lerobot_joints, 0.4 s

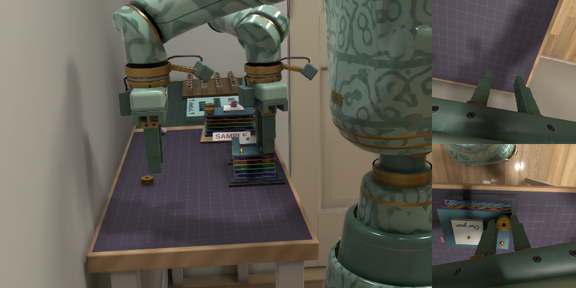R joints 82 -9 -97 89 106 -103 125, 338 123 73, 0 0 -100, -13 99 0, 23. L joints 103 41 -113 83 121 -84 56, 551 271 111, 0 -1 -100, 14 99 -1, 36. Torso joints 320. Base. Camera 589 1147 406, -15 -94 -30, -98 17 -5
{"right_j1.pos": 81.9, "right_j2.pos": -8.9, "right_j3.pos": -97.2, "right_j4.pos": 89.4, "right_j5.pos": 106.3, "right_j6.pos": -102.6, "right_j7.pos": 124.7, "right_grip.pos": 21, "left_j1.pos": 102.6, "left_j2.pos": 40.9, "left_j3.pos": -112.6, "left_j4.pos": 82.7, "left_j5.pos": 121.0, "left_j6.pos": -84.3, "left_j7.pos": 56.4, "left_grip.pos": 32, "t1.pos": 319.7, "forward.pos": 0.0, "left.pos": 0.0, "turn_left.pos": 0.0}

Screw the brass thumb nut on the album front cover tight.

{"right_j1.pos": 85.0, "right_j2.pos": -9.5, "right_j3.pos": -100.0, "right_j4.pos": 89.5, "right_j5.pos": 107.5, "right_j6.pos": -98.7, "right_j7.pos": 158.0, "right_grip.pos": 0, "left_j1.pos": 102.6, "left_j2.pos": 41.0, "left_j3.pos": -112.6, "left_j4.pos": 82.7, "left_j5.pos": 121.0, "left_j6.pos": -84.3, "left_j7.pos": 56.4, "left_grip.pos": 32, "t1.pos": 319.5, "forward.pos": 0.0, "left.pos": 0.0, "turn_left.pos": 0.0}
